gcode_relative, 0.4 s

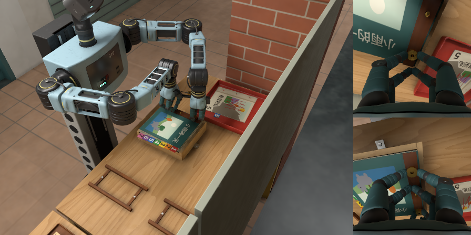R 336 126 91, 0 0 -100, 20 98 0, 16, tips 19 -16 131, 19 16 131, -19 6 127, -19 -7 128. L 474 126 91, 0 -1 -100, -26 96 -1, 14, tips 19 16 130, 19 -15 130, -19 -5 127, -19 6 127. Base. Camera 901 -709 1048, -38 59 -71, 86 50 -5

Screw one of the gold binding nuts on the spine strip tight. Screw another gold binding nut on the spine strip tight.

T1 G91 G1 X-10.6 Y-11.8 Z0.2 A-0.1 B-0.1 C-49.9 S0.2
T1 M100 (thumb) -0.1 3.2 -1.5
T1 M100 (index) 0.0 -4.9 -2.1
T1 M100 (middle) 0.0 -3.6 -2.3
T1 M100 (ring) 0.0 4.4 -2.8
T2 G91 G1 X-4.7 Y-15.3 Z0.0 A0.2 B-0.3 C-49.7 S0.3
